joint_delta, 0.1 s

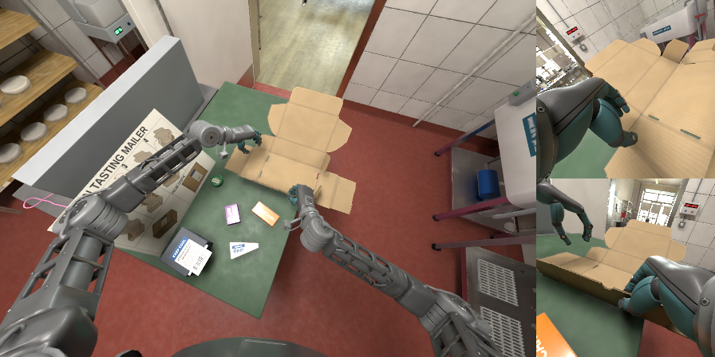R joints 14 40 -58 122 -18 -61 93, 454 -63 905, 33 36 -87, 94 -20 27, 0, tips 15 41 124, 18 53 125, 4 53 124, -12 53 120. L joints 51 37 -61 82 78 -41 -19, 632 103 947, 9 -22 -97, -64 73 -22, 40, tips 15 -19 125, 21 -74 126, 4 -74 126, -12 -75 122. Torso joints 427. Base. Head 5 66. Camera 220 5 1568, 41 3 -91, 8 -100 0

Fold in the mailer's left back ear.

R498499498489501505502500t504529485i502483493m501493497r500497499 L493499511492435491731500t500500500i500500500m500501500r500500500 B500500500
